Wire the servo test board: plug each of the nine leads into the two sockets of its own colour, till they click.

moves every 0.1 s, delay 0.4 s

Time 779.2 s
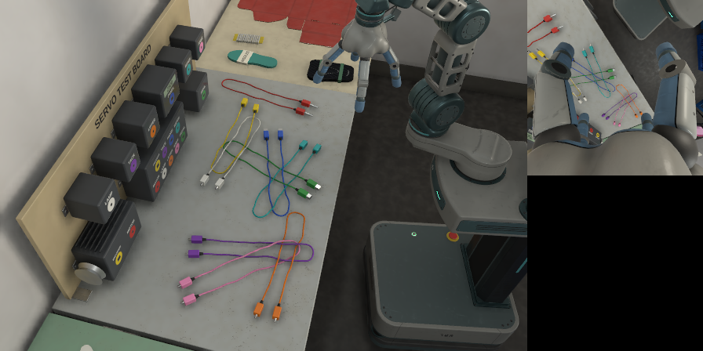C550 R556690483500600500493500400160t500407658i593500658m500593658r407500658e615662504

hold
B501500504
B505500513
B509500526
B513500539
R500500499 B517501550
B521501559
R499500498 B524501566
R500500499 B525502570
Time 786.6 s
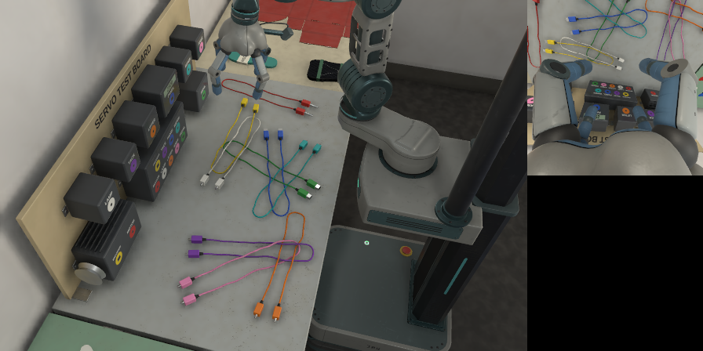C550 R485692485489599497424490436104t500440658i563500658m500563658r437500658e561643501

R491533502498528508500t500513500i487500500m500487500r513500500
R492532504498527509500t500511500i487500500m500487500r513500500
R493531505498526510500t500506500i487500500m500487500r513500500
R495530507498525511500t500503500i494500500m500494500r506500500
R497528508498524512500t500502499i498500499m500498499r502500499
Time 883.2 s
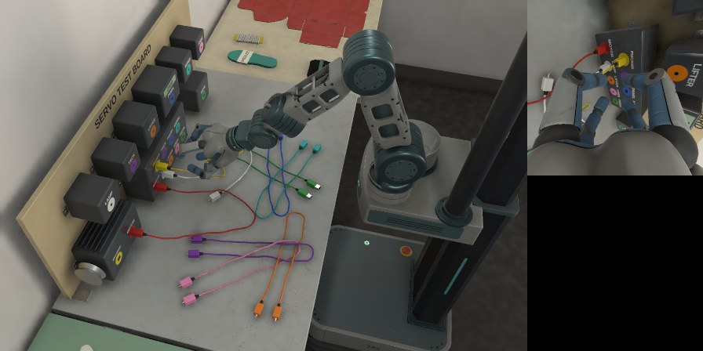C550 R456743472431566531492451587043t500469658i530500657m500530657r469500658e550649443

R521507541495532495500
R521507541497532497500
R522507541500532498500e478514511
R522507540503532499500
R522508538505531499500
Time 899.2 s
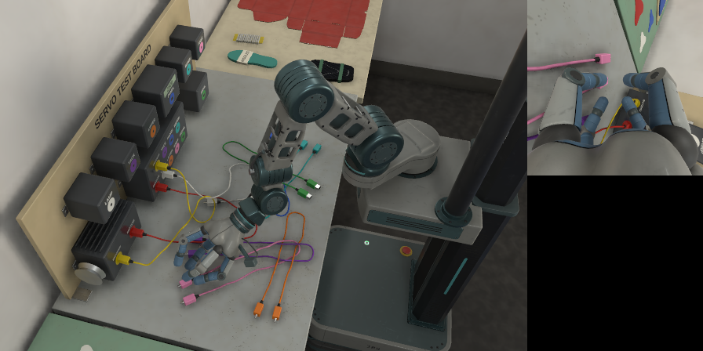C550 R456767398428553456431440541044t500468658i531500657m500531658r468500657e519663438

R501503502
R501504503t500504500i496500500
Rt500507497i490500497m500490496r510500497
Rt500518491i473500487m500472486r526500487
Rt500521489i468500482m500468481r531500482
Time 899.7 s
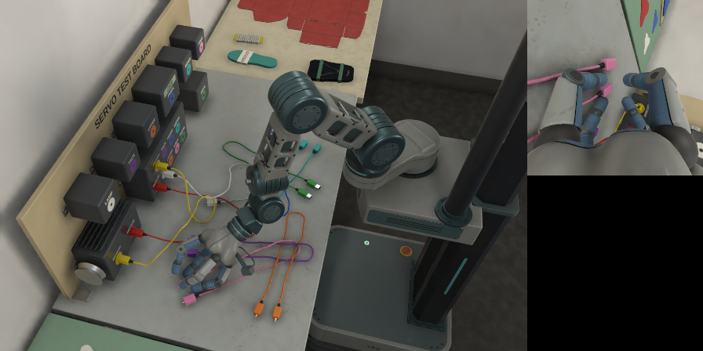C550 R455771397428553456431440541039t500471658i530500657m500529658r471500657e516667435

Rt500513494i484500491m500484491r519500490
Rt500511495i495500497m500495497r517500491
R500499500t500513494i493500496m500493496r519500489
R500494500i491500495r520500489
R501488501m500492495
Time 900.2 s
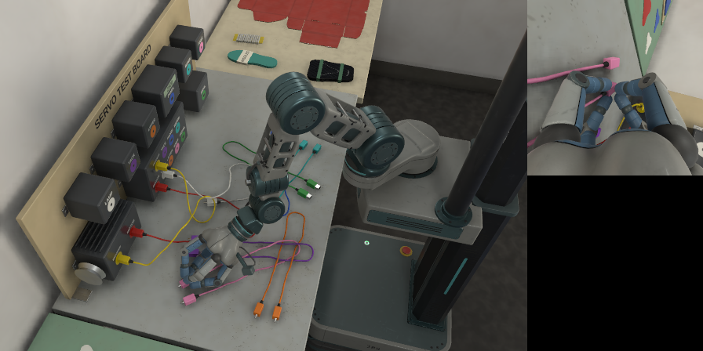C550 R455772397428553456431440541010t500480655i510500650m500509649r480500655e516668436

R503480502
R505476503
R506476503
R505480503
R503488502
hold
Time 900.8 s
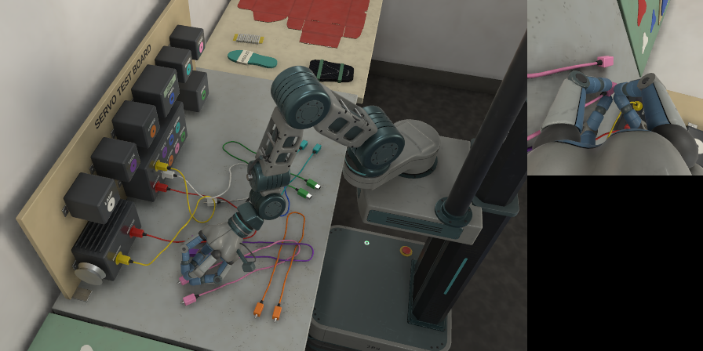C550 R456766398428553456431440541010t500480655i511500650m500509650r480500655e521661438

hold
hold
R499489505501501499500
R499477511502503496500
R501466518503505494500
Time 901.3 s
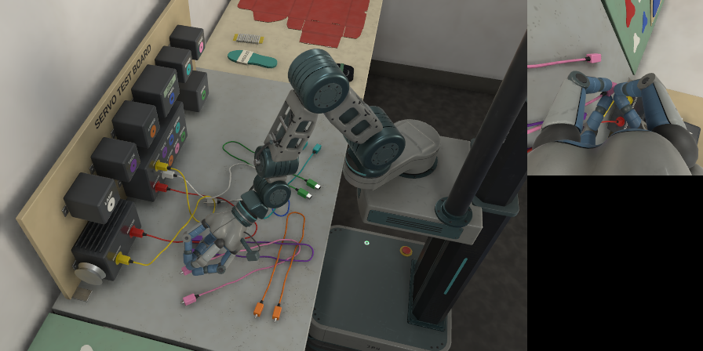C550 R458759399428553456431440541010t500480655i511500650m500509650r480500655e526657439

R501461525504506493500t500515492i489500493m500489493r523500486
R501460536504509493500t500519490i484500489m500484489r528500482
R502463546503512493500t500522487i479500485m500480485r533500477
R503470553503514494500t500525484i475500481m500476481r537500473e541491515
R503478558502515495500t500528482i472500477m500473477r540500468e533495512
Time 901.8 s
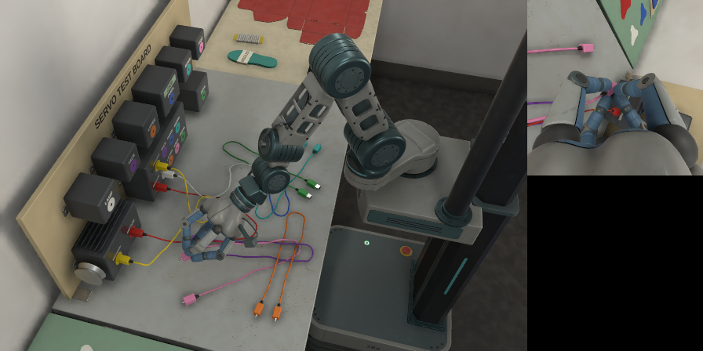C550 R458747406429560463429444543010t500480655i511500650m500509650r480500655e542648445

R503486561501515496500t500530479i469500472m500470472r544500462e525498511
R503491563501515497500
R503495563500516499500
R504500562500516500500m500471473
R505508560500515502500t500526483i474500478m500476479r539500469e498500497
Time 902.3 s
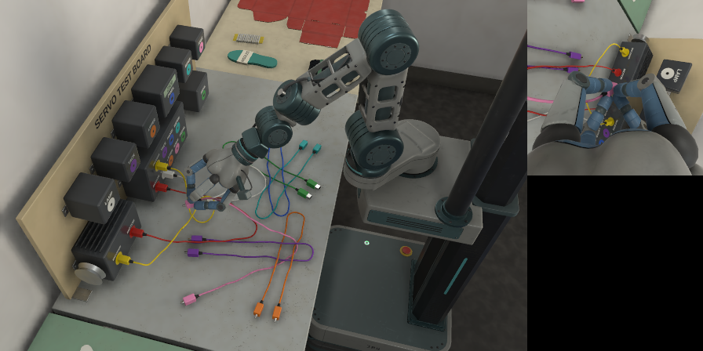C550 R460732435429568483436449557007t500481654i510500650m500507649r481500655e562643453

R505514557501514504500t500521488i480500485m500481486r533500477e487499490
R505521550501513507500t500516492i486500491m500488492r526500484e476501495
R505526548501512509500t500514493i489500493m500490494r524500486e468505507
R504529547501512509500t500516492i487500492m500488492r525500485e464510520
R502530544502511509500t500513494i491500495m500493495r520500489e463518532
